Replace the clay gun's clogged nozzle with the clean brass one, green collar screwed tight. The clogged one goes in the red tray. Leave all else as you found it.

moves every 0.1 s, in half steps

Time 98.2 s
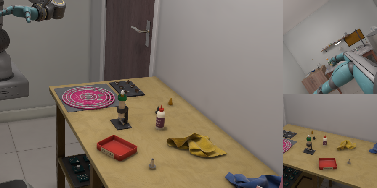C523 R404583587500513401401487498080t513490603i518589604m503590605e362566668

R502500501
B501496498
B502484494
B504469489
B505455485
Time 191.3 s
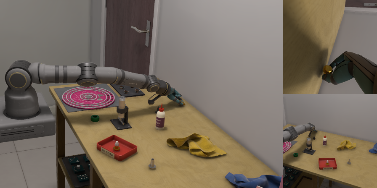C523 R565699698577563492515495599003t513528605i513551605m505537557e459650641

Rm500500499
hold
hold
R490496503500502500500
R478496504
R458494506498506501500
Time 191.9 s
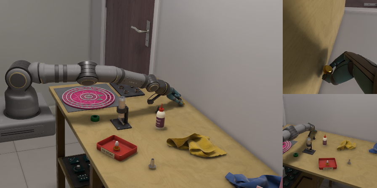C523 R564699698577563491515495599003t513528605i513551605m505537556e459647640

R438496503499508502500
R422494498499510502500
R415494487499512502500
R412494478499512502500
R411494472497510503500
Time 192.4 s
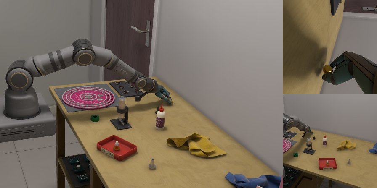C523 R549698698576563486521496598003t513528605i513551605m505537556e453625643

R412496463497510503500
R413496459
R416498456498506501500
R418500453498504501500
R420500453498504501500e463450481
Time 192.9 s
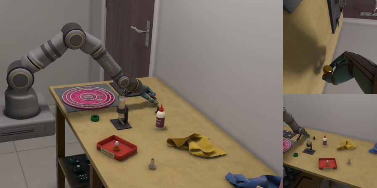C523 R531697690575564481526497596003t513528604i513551605m505537556e443610644

R421500452499504502500
R424498453499504502500
R429498456499504502500
R444498466
R460500476
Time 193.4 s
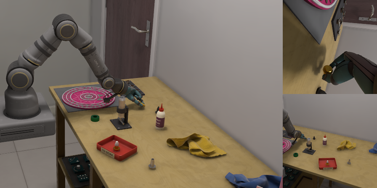C523 R516697680574564479529498596003t513528604i513551605m505537556e436602640

R480500487
hold
hold
R499500498
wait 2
R502502499501500502500
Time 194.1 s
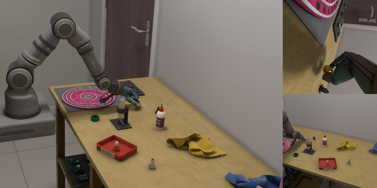C523 R513697679573564479529498596003t513528604i513551605m505537556e435601640

R502506499499500504500
R502510499500500506500
R502512499500500508500
R500512500500500508500
R500512500500500508500
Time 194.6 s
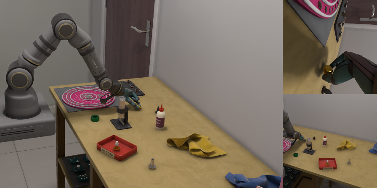C523 R513700679570568479529500596003t513528604i513551605m505537556e436602640

hold
hold
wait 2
Rt500503499i500497499
Rt501500500i500499500
Rt500499500i500501500
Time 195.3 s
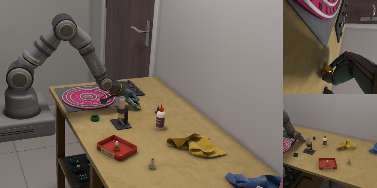C523 R513700679569569479529500596004t513527605i513552605m505537556e436602639

Rt500499500i500502500
Rt500498500i500502500
Rt500497500i500503500
Rt500493500i500506500m500500502
Rm500500504
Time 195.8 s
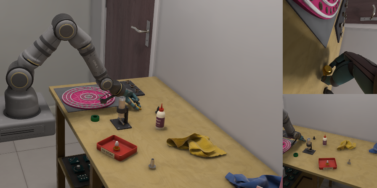C523 R513700679569569479529500596012t513522605i513557605m505537557e436602639

Rm500500504
Rm500499503
Rm500500502
Rm500500502
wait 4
R502500499502500506500
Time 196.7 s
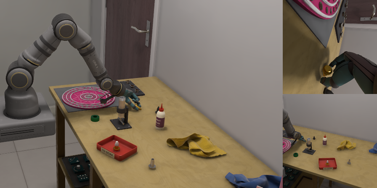C523 R513700679569569479529500596015t512520605i513559605m505536562e436602639

R502498499504500515500
R504498499508502527500
R506496498513502536500
R506496498514502542500
R507496496513500544500
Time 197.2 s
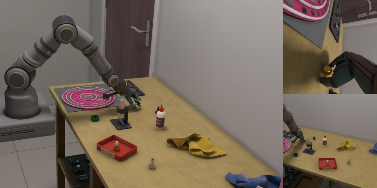C523 R513701679555582483530500595015t513520605i513559605m505536562e438602632

R507496496513500544500
R509494495513502544500
R509494495515502544500
R510496497515502544500
R508496498517500543500
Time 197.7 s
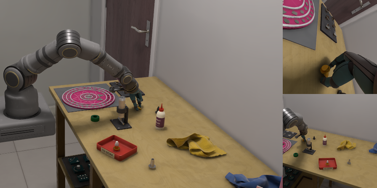C523 R514700679524597491531501595015t513520605i513559605m505536562e445612616

R506498498515500544500
R506498498515500544500
R506498498515502544500
R506500498515502544500
R506500498515500544500
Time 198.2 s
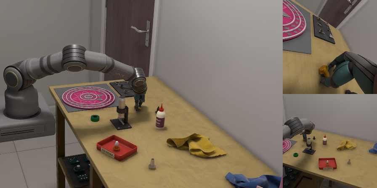C523 R514700679493600502532500595015t513520605i513559605m505536562e451623611

R506500498515500544500
R508500500515500544500
R506502498514502542500
R506502498513502538500
R504502499511502530500
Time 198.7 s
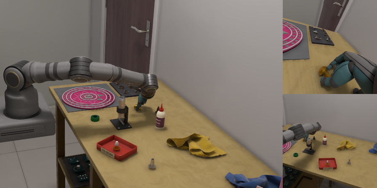C523 R514700679465593512532500595015t513520605i513559605m505536562e456635615

hold
R500500500502500508500
hold
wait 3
Rt500504500i500497500
Rt500506500i500495500
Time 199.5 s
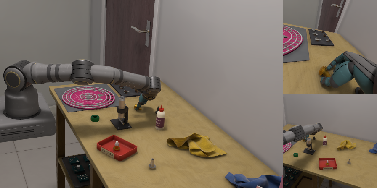C523 R514700679460591514533500595014t513520605i513559605m505536562e458639617

Ri500495500
Rt500505500i500495500
Rt500505500i500495500
Rt500505500i500494500
Rt500505500i500494500
